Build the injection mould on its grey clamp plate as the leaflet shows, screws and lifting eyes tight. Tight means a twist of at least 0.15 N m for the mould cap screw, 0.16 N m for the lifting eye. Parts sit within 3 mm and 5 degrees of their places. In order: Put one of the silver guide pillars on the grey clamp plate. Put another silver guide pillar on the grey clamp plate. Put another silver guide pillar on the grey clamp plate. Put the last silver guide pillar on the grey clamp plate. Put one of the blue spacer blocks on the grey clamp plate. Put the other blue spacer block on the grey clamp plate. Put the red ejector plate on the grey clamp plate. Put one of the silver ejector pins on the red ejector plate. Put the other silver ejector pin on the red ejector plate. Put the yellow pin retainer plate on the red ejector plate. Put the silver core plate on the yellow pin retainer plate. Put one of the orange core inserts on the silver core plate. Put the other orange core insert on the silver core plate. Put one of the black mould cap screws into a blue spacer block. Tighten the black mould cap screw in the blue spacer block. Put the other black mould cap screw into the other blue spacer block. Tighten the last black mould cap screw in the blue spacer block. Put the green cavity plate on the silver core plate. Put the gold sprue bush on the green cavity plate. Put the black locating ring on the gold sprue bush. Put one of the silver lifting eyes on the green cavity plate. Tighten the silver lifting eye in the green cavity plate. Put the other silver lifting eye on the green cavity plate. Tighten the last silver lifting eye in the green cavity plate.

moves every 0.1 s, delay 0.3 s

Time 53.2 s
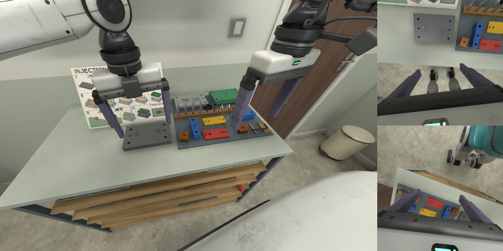C545 R545564320500600500408500461128e613501288 L467572321500600500592500539128e411516272

hold
B501500496
B505500484
B510500469
R501501501 B514499454
L501501501 B517499443
R502500500 L502500501 B520499436
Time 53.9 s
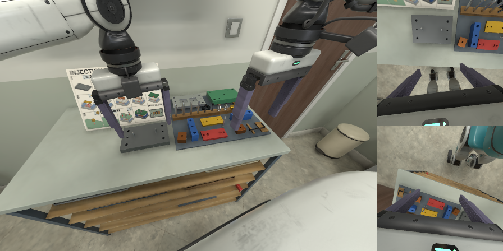C545 R545563320500600500408500461128e612501289 L467572321500600500592500539128e411516270

B521499432
R500500500 B521499431
B520499435
B518499442
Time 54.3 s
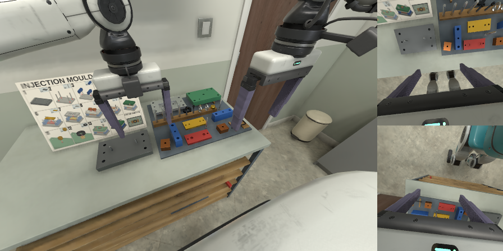C545 R546564320500600500408500461128e612501290 L467572322500600500592500539128e411516268

B514499453
B510499466
B506500481
R499499500 L499500499 B502500496
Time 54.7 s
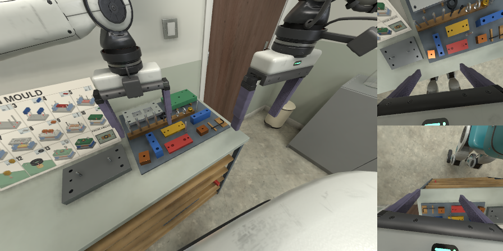C545 R546564320500600500408500461128e612501289 L467572322500600500592500539128e411516269

R498500500 L498500499 B500500509
B499500519
B500500527
R499500500 B500500536
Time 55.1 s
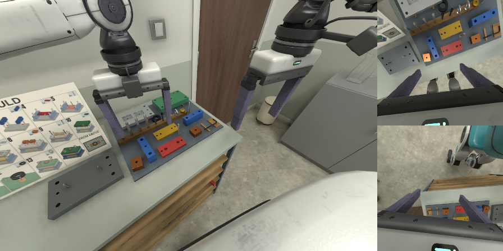C545 R545563320500600500408500461128e613501287 L467572321500600500592500539128e412516272

L499500500 B500500545
B500500553
R499499500 L499500499 B500500560
B500500566
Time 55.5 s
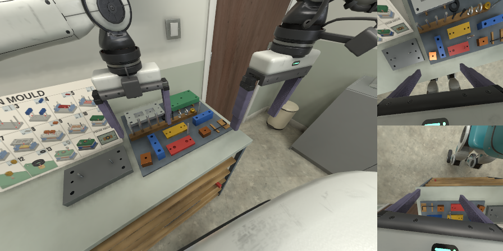C545 R545564320500600500408500461128e614501286 L467572321500600500592500539128e412516273

B500500570
B500500574
B500500577
B500500579
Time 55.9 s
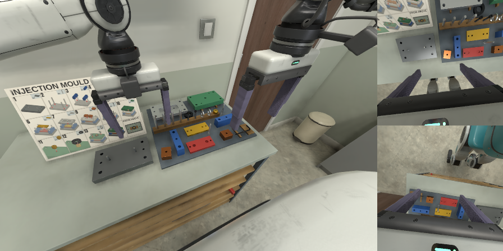C545 R545563320500600500408500461128e614500285 L466572321500600500592500539128e412516274

B500500579
B500500578
R500500500 B500500576
B500500573
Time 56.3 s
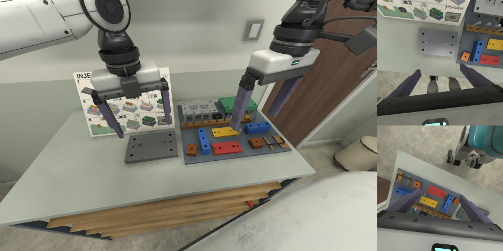C545 R545563320500600500408500461128e612500288 L466572321500600500592500539128e411516272

B500500568
B500500562
B500500556
B500500549
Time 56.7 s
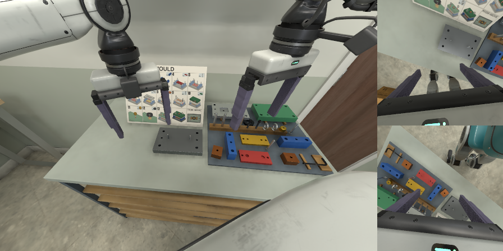C545 R545563320500600500408500461128e614500285 L466572321501600500592499539128e412516274

B500500540
R501500500 B500500531
L501500500 B500500522
B500500513
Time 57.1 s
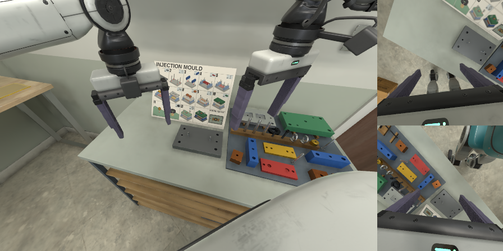C545 R545563320500600500408500461128e614500286 L466572321501600500592499539128e412516273

R501500500 L501500501
hold
hold
hold
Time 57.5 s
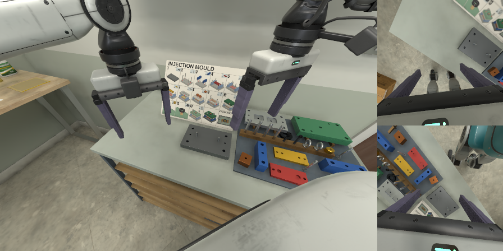C545 R545563320500600500408500461128e613500288 L467572321501600500592499539128e411516272

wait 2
R501500501500501500500
R504500502500503500500
R506499504501505501500
R509499506501507501500e506504494
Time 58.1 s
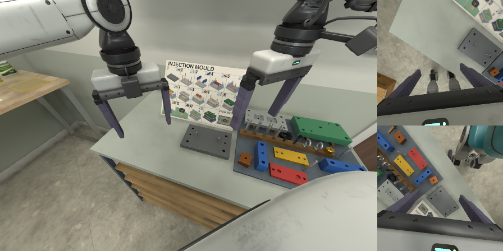C545 R545563320500600500408500461128e613501288 L467572322500600500592500539128e411516272

R512499507501509501500e507503491
R514499508501510502500e509506490
R516499509501512502500e511509491
R517500510501514503500e511511491
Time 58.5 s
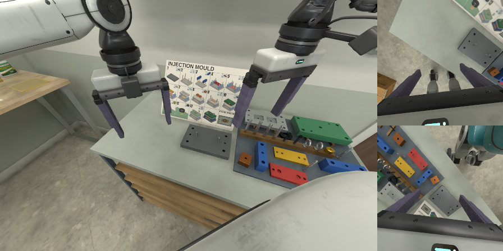C545 R548563322499600501405499468128e615502286 L467572322500600500592500539128e411516272

R518502510501515503500e511513490
R520503510501516503500e511515490
R520504510500516503500e511516491
R519506509499516504500e510518493
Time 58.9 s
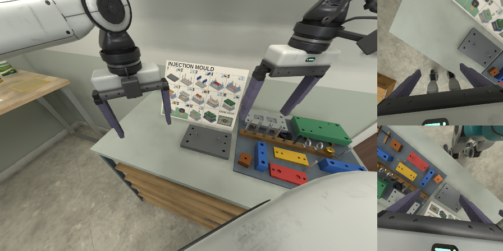C545 R555563326495600503401496486128e619507282 L467572322500600500592500539128e411516272

R517509509498517504500
R515511509498517504500e508523498
R513513508497516504500e507525500
R510514508497515504500e505524502
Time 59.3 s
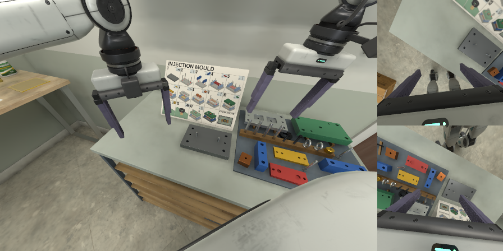C545 R563565330490599504401490511128e624515278 L467572322500600500592500539128e411516272

R508515508496514503500e503523505
R504516508496512502500e500521509
R501516509496511501500e499521511
R498515509496511501500e497520515
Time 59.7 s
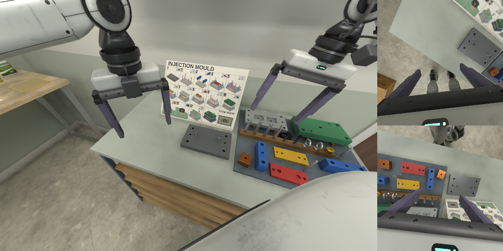C545 R569570334484599503408484535128e628525278 L467572322500600500592500539128e411516272

R496513509496510500500e496517515
R494512510497509499500
R494511510497508497500
R494509510498507497500e492510518
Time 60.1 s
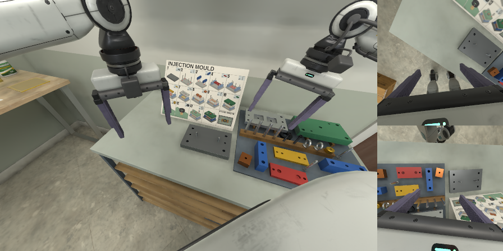C545 R570577338481598500417484553128e627534282 L467572322500600500592500539128e411516272

R493507510499506496500e492503515 Le500499499
R494505510499506496500e492500515
R494502511500506495500e490498516 Le500501500
R496501510500505494500e491497515
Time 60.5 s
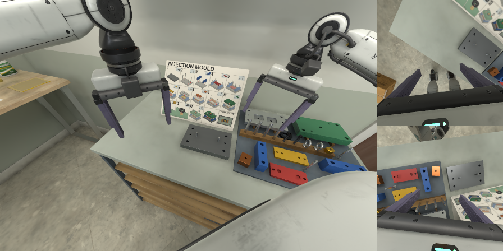C545 R567582342484599498423489563128e624540290 L467572321500600500592500539128e411516272

R498501508500505495500e492496511 Le500501500
R498500507501504496500e493495509
R499498508502504496500e493497508
R499499506501503496500e493495507
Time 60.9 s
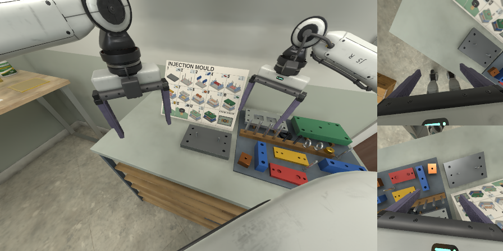C545 R565584346490599498428494569128e620540296 L467572322500600500592500539128e411516272

R500499504501502497500e496494504
R500498504501502498500
hold
R500500501500501499500
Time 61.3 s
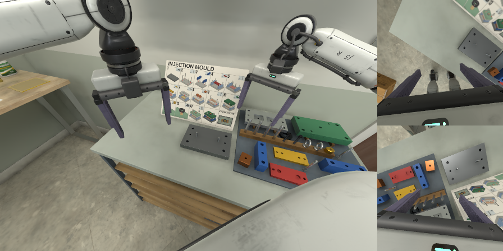C545 R564583350497600499433499574128e617537300 L467572322500600500592500539128e411516272

hold
hold
hold
R501501502500501500460 L494500497
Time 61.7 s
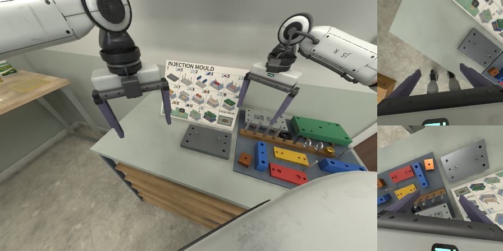C545 R564583351500600500434500575128e616536301 L467572322500600500592500539128e411516272

R503502505500503500460 L487500494
R505504508500506500460 L477500489
R507506511500509500500 L468500485
R508507513501510500460 L462500482
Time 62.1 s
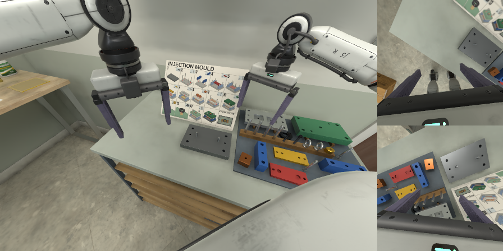C545 R564583351500600500435500576128e616537301 L466572321500600500592500539128e410516271

R507507512501510500460 L461500481
R505505509500507500460 L462500482e472502475
R503504505500503500463 L466500484e476501476
L474500488
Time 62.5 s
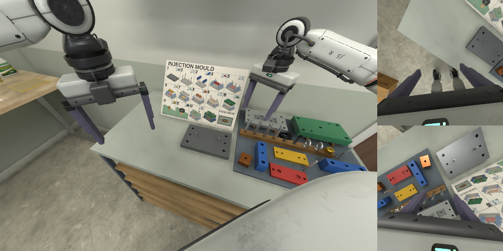C545 R567585355500600500443500582088e616537302 L455572316500600501592499539128e398517264

L484500492
L493500496
L498500499
hold
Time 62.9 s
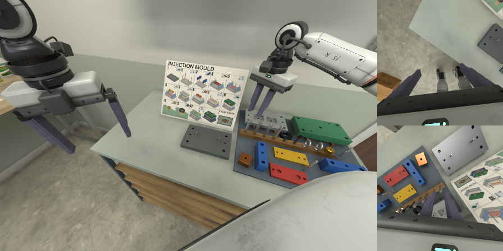C545 R569587358500600500450500587030e616537302 L438572308501600501592499539128e387518254

hold
hold
R500506501
R500513501
R499521500
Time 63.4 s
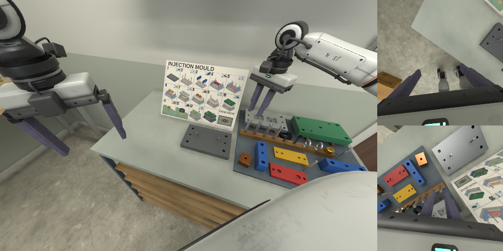C545 R569587358500600500450500587030e616537302 L436572307500600500592500539128e386519253

R499526500
R500529500
R500527500
R500519500
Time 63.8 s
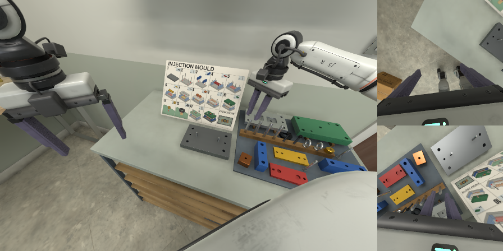C545 R569594359500600500450500587030e616538302 L436572307500600500592500539128e386519253

R500512500
R500506500
hold
hold
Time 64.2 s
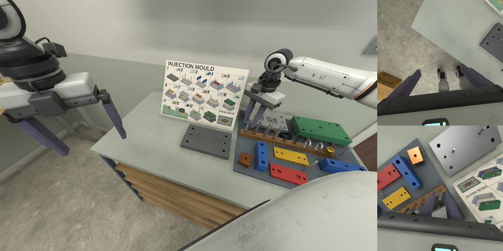C545 R569604359500600500450500587030e617540301 L436572307500600500592500539128e386519253

R500500500500501500470
hold
hold
hold
hold
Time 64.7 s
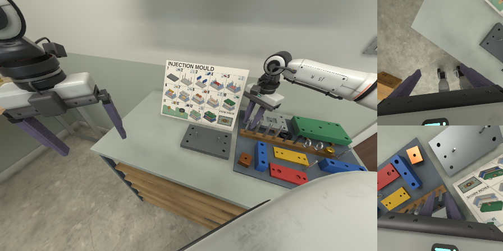C545 R569605359500600500450500587030e617541301 L436572307500600500592500539128e386519253

hold
hold
hold
R500494500
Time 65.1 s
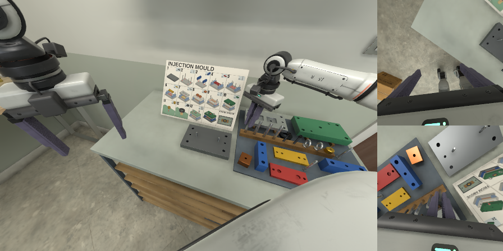C545 R569605359500600500451500587011e617541301 L436572307500600500592500539128e386519253

R500486500
R499478500
R497473499
R488477498500504499500
R477484496500508499500
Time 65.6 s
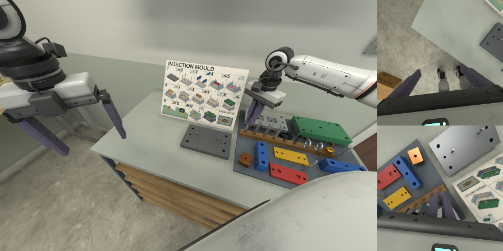C545 R569601359500600500451500587011e617540301 L436572307500600500592500539128e386519253

R463490493500512500500e485495516
R452494490500516500500e480495520
R447496490500518500500e474496524
R445496490500519501500e471496524
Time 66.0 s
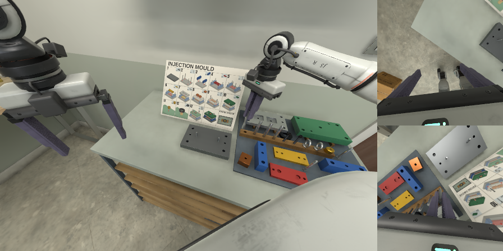C545 R561592357501600500459500591011e614539304 L436572307500600500592500539128e386519253

R445496490500519501500
R445496489500519501500
R445495489500519501500
R447496490500519500500
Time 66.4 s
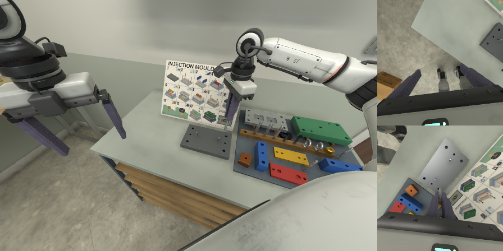C545 R538590353501600500485500599011e603536314 L436572307500600500592500539128e386518253

R455498492500516500500
R462502493500513501500
R466510494500512501500
R470517494500511501500
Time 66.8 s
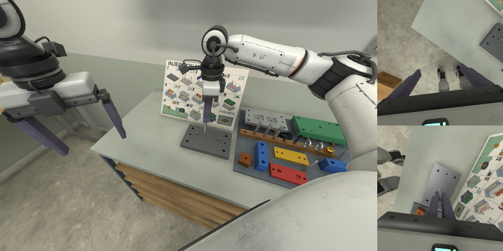C545 R514588349501600500513500599011e585535324 L436572307500600500592500539128e386519253

R479518496501507501500
R489513498501504500500
R495506499
hold
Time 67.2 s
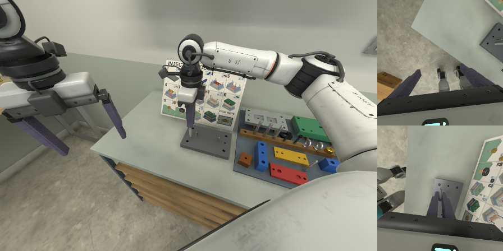C545 R501593346500600500529500596011e573536328 L436572307500600500592500539128e386519253

R500500500
hold
hold
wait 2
R500503500
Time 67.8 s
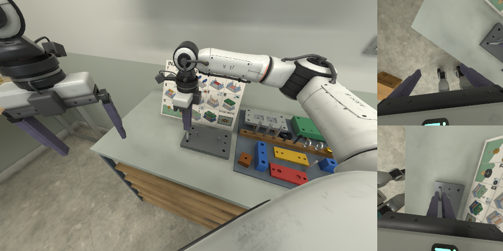C545 R498596346500600500532500595011e570537329 L436572307500600500592500539128e386519253

R500507500
R500510500
R499511501500500501500
R499509501
R500507500
R500509500
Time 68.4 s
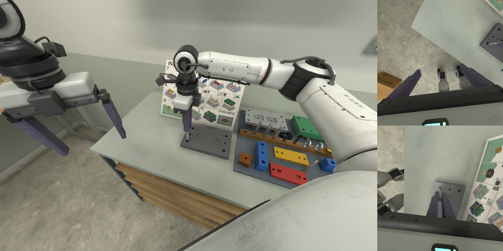C545 R498598346501600500532500595011e570539329 L436572307500600500592500539128e386519253

R500511500
R500509500
R500506500
hold
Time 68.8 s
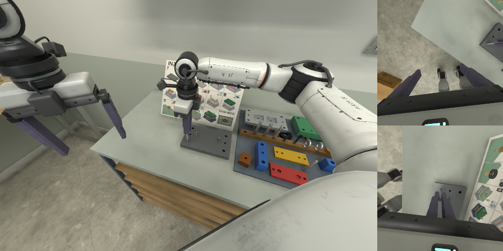C545 R498602346500600500532500595011e571541329 L436572307500600500592500539128e386519253

hold
hold
R500502500500500500513
hold
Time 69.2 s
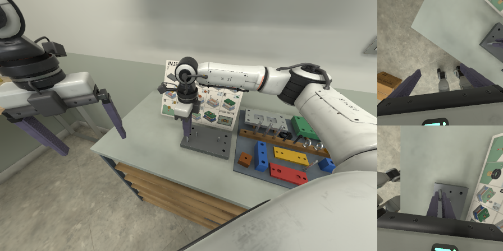C545 R498606346500600500532500595011e571542329 L436572307500600500592500539128e386519253

hold
hold
hold
hold
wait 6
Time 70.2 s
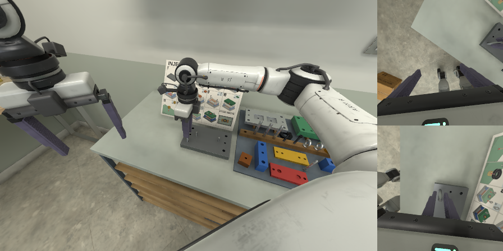C545 R498606346500600500532500595024e571542329 L436572307500600500592500539128e386519253

hold
hold
R500493500
R500484500e499490501
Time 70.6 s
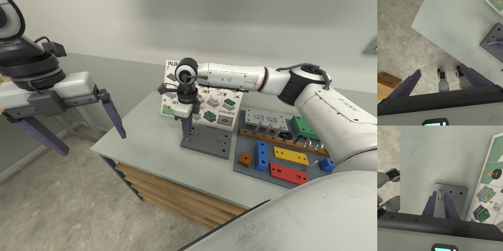C545 R498606346500600500532500595024e571542329 L436572307500600500592500539128e386519253

R501473500e499484500
R503466500500500500506
R512470501
R523480503
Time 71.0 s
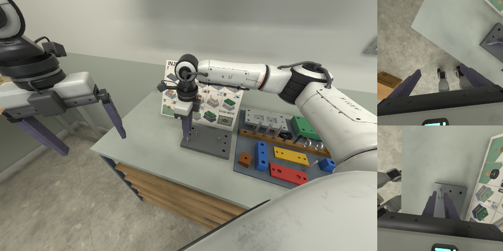C545 R497604346500600500532500595024e571540329 L436572307500600500592500539128e386518253

R537491505
R548498506 L500500500
R554501506
R556501506499500499500
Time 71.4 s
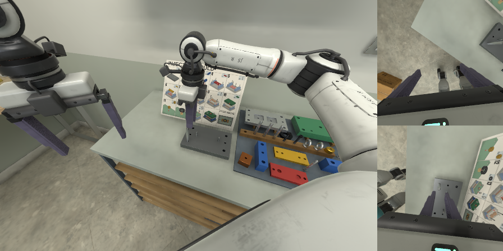C545 R503590346499600501532500595030e575535328 L436572307500600500592500539128e386519253

R556501507
R555501507
R555501507
R555501507
